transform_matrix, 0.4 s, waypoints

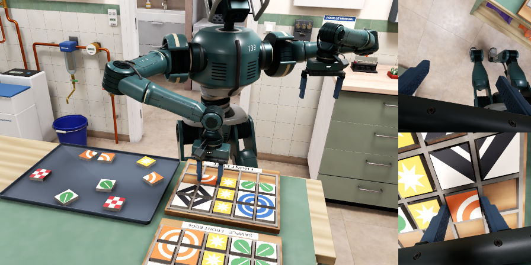R 430 -181 35, 1 -1 -100, -46 -89 1, 52. L 320 241 244, 0 1 -100, -22 -98 0, 110. Base. Camera 1247 -456 640, -85 25 -46, 26 96 3
right matrix: 0.888 -0.460 0.005 0.430 -0.460 -0.888 -0.010 -0.181 0.009 0.006 -1.000 0.035; gripper: 0.052
left matrix: 0.976 -0.217 -0.003 0.320 -0.217 -0.976 0.005 0.241 -0.004 -0.004 -1.000 0.244; gripper: 0.110
base: 0.000 0.000 0.000

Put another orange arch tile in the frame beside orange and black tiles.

right matrix: 0.888 -0.460 0.006 0.430 -0.460 -0.888 -0.010 -0.181 0.010 0.006 -1.000 0.039; gripper: 0.062
left matrix: 0.976 -0.217 -0.003 0.319 -0.217 -0.976 0.005 0.241 -0.004 -0.004 -1.000 0.245
